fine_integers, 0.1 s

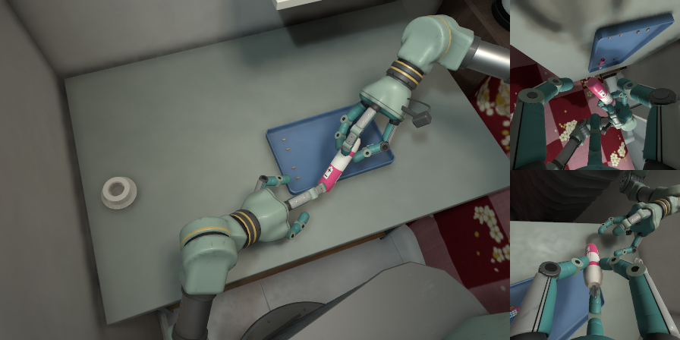R 410 -234 970, -24 76 -60, 80 51 32, 22, tips 0 -19 147, 12 8 145, -21 12 147. L 390 -114 935, 9 -88 -47, 98 17 -14, 74, tips 0 45 146, 39 -23 147, -39 -22 147. Camera 228 127 1616, 34 -26 -91, -54 -84 4
40975,-23385,96970,-9842,-21666,-8800,2206,0,-1865,14650,1223,806,14492,-2066,1178,14690,38988,-11383,93475,13596,17544,-9666,7407,0,4524,14648,3896,-2271,14668,-3886,-2223,14663

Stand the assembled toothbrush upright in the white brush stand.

41153,-23155,97548,-7671,-23403,-8539,716,-100,-468,13951,823,407,14292,-366,-422,13690,39091,-11021,93530,13085,18025,-9680,7460,0,4500,14646,3875,-2287,14667,-3869,-2197,14618
